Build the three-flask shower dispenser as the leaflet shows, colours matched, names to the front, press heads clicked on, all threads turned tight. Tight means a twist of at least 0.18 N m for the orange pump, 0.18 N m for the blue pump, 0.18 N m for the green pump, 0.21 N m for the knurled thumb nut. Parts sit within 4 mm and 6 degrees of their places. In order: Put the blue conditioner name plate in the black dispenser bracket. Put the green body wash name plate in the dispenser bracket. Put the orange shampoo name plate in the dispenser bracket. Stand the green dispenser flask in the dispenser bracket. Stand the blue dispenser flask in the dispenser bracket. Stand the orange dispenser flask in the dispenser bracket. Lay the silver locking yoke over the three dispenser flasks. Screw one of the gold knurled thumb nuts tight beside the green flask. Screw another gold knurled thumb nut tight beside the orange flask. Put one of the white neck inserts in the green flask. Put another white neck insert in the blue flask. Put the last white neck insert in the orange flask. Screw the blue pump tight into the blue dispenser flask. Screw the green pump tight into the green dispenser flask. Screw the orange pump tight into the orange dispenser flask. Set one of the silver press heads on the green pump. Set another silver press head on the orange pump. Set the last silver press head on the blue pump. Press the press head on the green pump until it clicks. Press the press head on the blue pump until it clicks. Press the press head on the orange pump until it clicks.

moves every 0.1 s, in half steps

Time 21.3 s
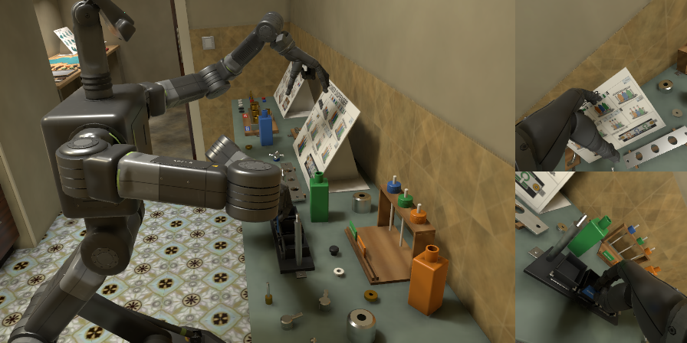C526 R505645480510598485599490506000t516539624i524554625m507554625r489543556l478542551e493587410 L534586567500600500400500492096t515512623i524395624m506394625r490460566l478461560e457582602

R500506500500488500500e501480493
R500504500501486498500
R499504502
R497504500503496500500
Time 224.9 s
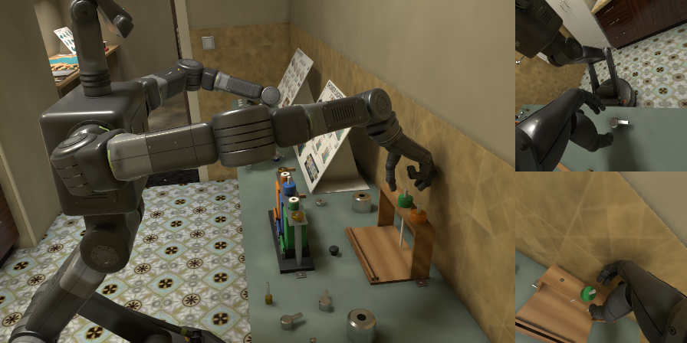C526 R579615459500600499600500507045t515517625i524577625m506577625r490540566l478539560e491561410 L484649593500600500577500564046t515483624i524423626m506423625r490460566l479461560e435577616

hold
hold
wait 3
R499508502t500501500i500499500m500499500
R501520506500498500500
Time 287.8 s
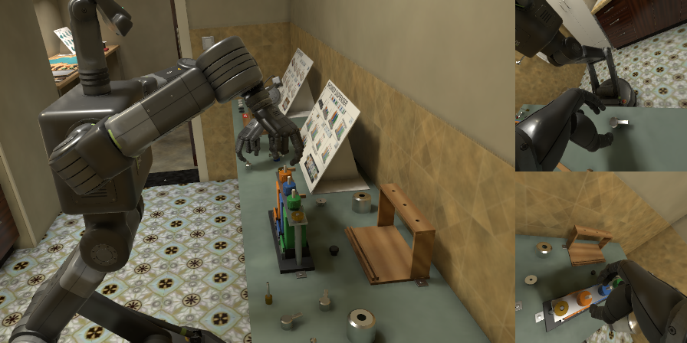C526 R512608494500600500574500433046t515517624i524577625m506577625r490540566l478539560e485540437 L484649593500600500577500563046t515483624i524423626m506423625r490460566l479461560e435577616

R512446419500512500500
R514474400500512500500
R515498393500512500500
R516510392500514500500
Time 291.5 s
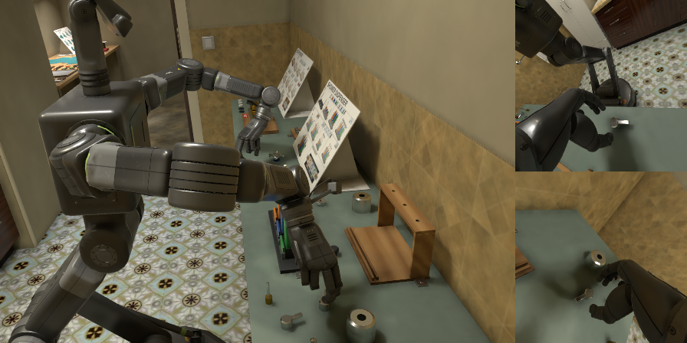C526 R524649416500600500539500408046t515517624i524577625m506577625r490540566l478539560e478564380 L484649593500600500577500563046t515483624i524423626m506423625r490460566l479461560e435577616

R511552499500498500500t500509500i500492500m500491500e509546502
R507552498t500512500i500488500m500488500e507538504
R503532500501498498500t500511500i500489500m500488500e505518504
R497514500t500510500i500490500m500495500
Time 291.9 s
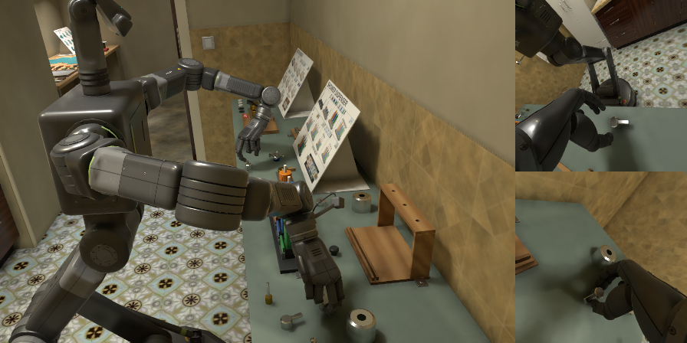C526 R526659416500600500540500408024t515527624i524566625m506566625r490540566l478539560e479572381 L484649593500600500577500563046t515483624i524423626m506423625r490460566l479461560e435577616

Rt500502500i500495500m500495500
Rt500499500i499500500m500499500
Rt501509497i499496498m500494497r500500499l501500499
R500500497t503521493i498492497m500490496r500500497l501500497
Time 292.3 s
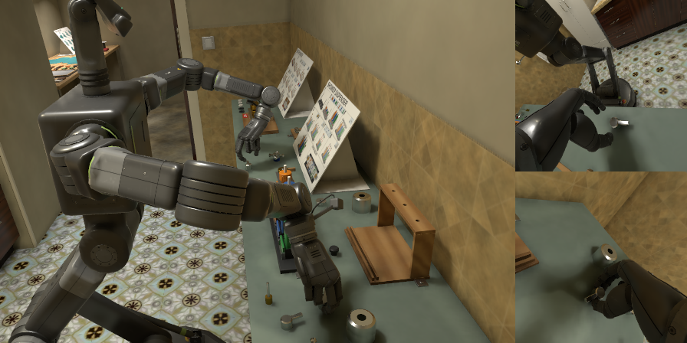C526 R526659416500600500540500409019t515529624i523563625m506563625r490540566l479539559e479572381 L484649593500600500577500564046t515483624i524423626m506423625r490460566l479461560e435577616

Rt503527489i498488495m499488494
Rt503525490i498489496m499488495r500500497
Rt502525490i499487496m499486494r500500497l501500497
Rt502524491
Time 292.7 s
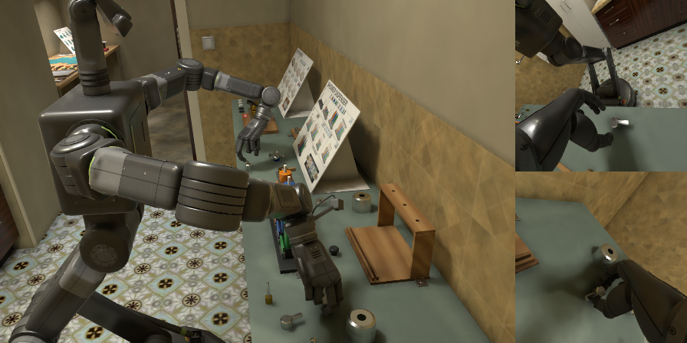C526 R526659416500600500540500409015t516532623i523563625m506562625r490540562l479539556e479572381 L484649593500600500577500563046t515483624i524423626m506423625r490460566l479461560e435577616

Rr500500497
Rr500501497l500500498
hold
R498494499
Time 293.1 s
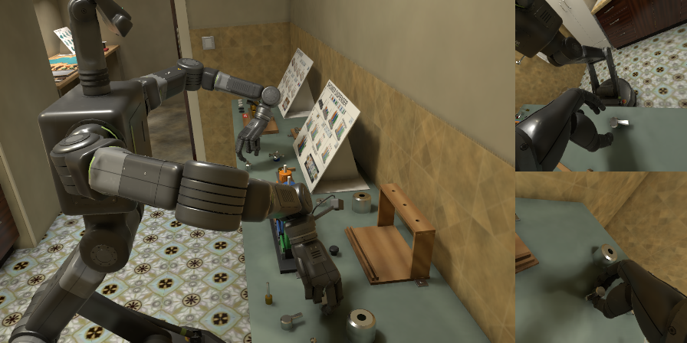C526 R526659416500600500540500409015t515532623i525561625m506562625r490540559l479539553e479572381 L484649593500600500577500564046t515483624i524423626m506423625r490460566l479461560e435577616

R498478499500498500500r500501498l500501498 L498498499500504500500
R498460499500494500500 L497498497500508500500
R498446499500480500500 L497496497500514500500
R497436497500466500500r500501499l500501499 L498496496500516500500
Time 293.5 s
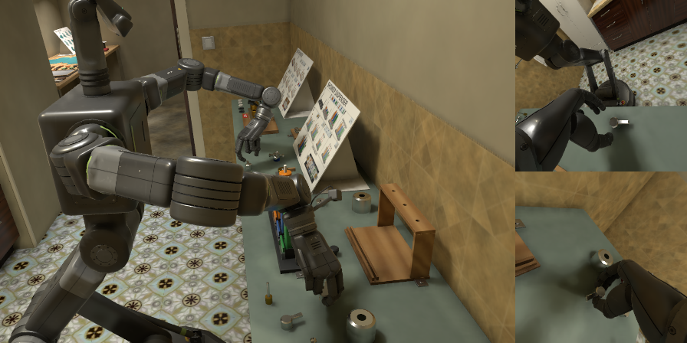C526 R526654416500600500544500410015t515532623i525561625m506562625r490541557l479540552e477569378 L484649593500600500580500560046t515483624i524423626m506423625r490460566l479461560e436577615

R497430500500454500500 L500498497501516498500
R497428503500448500500 L498498499501514498500
R496426507500444500500r499501499l500501500 L498498499500510500500
R494428513502442501500 L498498499500506500500
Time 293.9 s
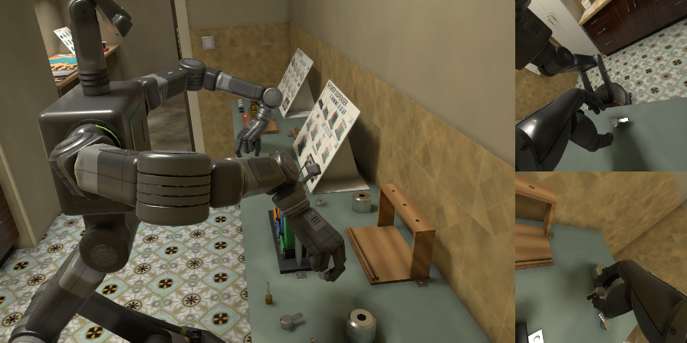C526 R526637417500600500576500435015t515532623i525561625m506562625r490542556l478541551e468562369 L484649593500600500586500550046t515483624i524423626m506423625r490460566l479461560e437577615

R491430524502442501500 L498498499
R489434532500442500500e464478478
R487440541500444500500
R485448550500444500500
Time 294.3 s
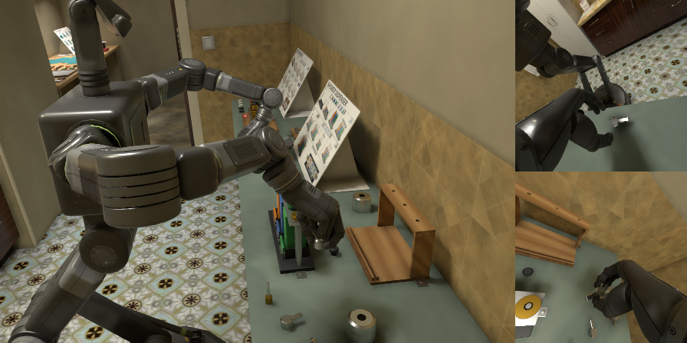C526 R524623424499600500596501473015t515532623i525561625m506562625r490543556l478542551e460557364 L484649593500600500587500549046t515483624i524423626m506423625r490460566l479461560e437577615

R485454557501442498500
R482462560500442500500
R484468561500444500500
R483472566502444501500e508484512 L498498499
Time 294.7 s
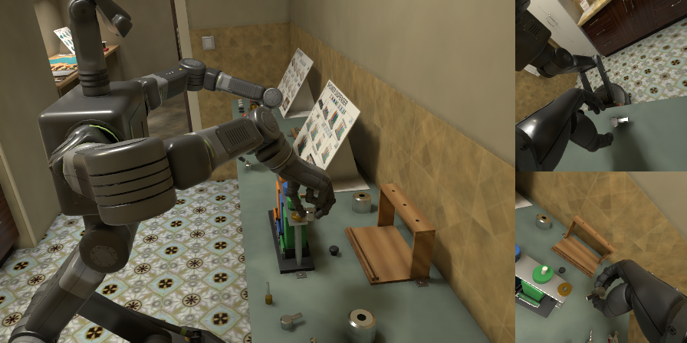C526 R521614437500600499599500516015t515532623i525561625m506562625r490543556l478542551e459555364 L484649593500600500587500549046t515483624i524423626m506423625r490460566l479461560e437577615

R483474566502444501500e511484514
R481474564500442500500e513486513
R481476562501446498500
R482480560503450500500
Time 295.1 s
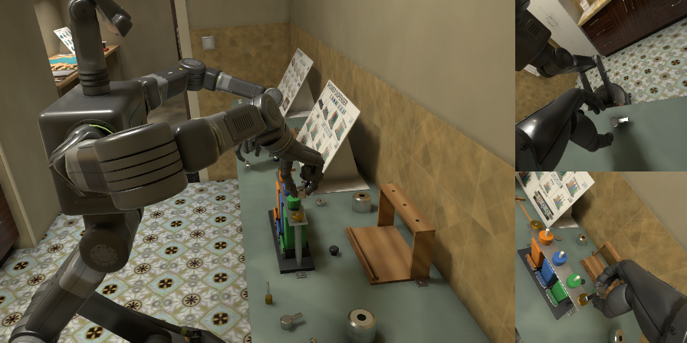C526 R517609451500600500584500554015t515532623i525561625m506562625r490543556l478542551e462552367 L484649593500600500587500549046t515483624i524423626m506423625r490460566l479461560e437577615

R483490556502460501500t501524491i497487495
R486498548500470500500
R489506532500484500500
R493512515
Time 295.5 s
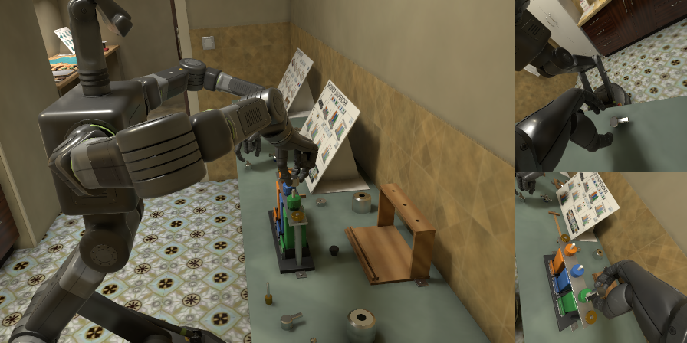C526 R515609462499600499569501572015t515532623i524561625m506562625r490543556l478542551e467552372 L484649593500600500587500549046t515483624i524423626m506423625r490460566l479461560e437577615

R495508503
hold
hold
hold
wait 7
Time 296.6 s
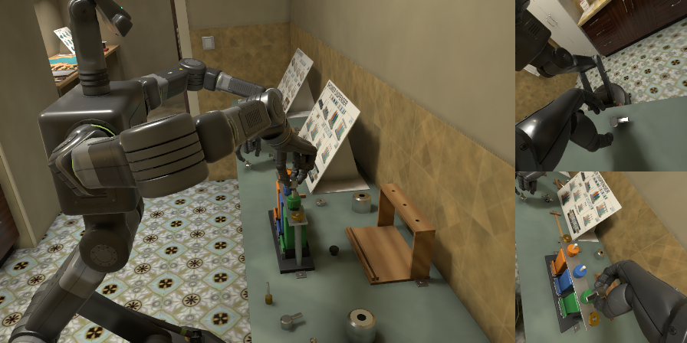C526 R514610463499600500570501572015t514532623i524561625m506562625r490543556l478542551e467552373 L484649593500600500587500549046t515483624i524423626m506423625r490460566l479461560e437577615

R498500499501498498500
R498504499
R498508499
R498510499
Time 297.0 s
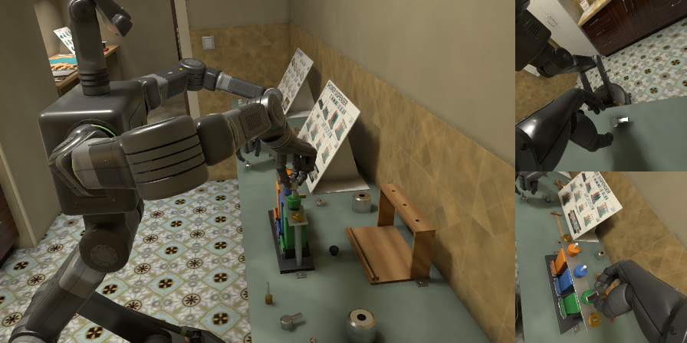C526 R514611463500600500569500573015t514532623i524561625m506562625r490543556l478542551e468553372 L484649593500600500587500549046t515483624i524423626m506423625r490460566l479461560e437577615

R498510499
R498510499e500498500
R498508499
R498498499
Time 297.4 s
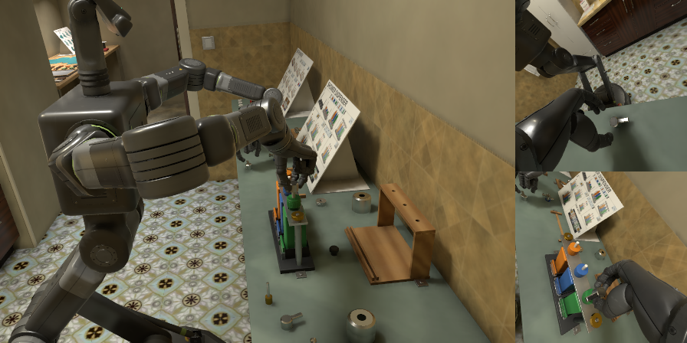C526 R514613463500600500569500573015t514532623i524561625m505562625r490543556l478542551e468553373 L484649593500600500587500549046t515483624i524423626m506423625r490460566l479461560e437577615

hold
hold
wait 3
R496498499
R493498499
